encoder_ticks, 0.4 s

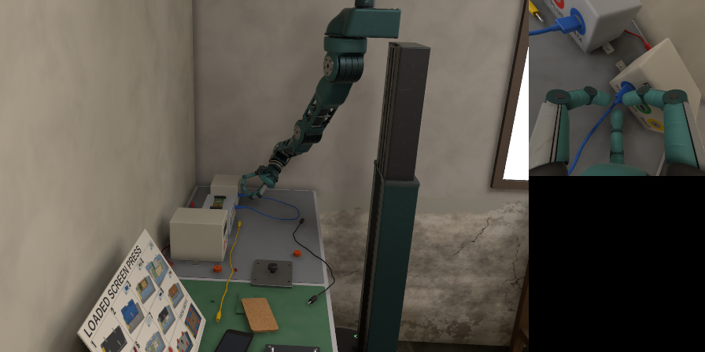R joints 65 34 33 38 -105 -24, 407 -288 46, 73 22 -65, 40 -91 15, 20, tips 0 -18 136, 16 9 136, -16 9 136. Torso joints 758. Base. Camera 235 1624 791, 5 -94 -33, -100 -6 3
2788,2430,2419,2476,850,1777,20,0,-18,136,16,9,136,-16,9,136,758,0,0,2048

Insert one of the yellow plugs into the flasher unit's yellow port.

2815,2348,2590,2502,807,1812,20,0,-18,136,16,9,136,-15,9,136,758,0,0,2048
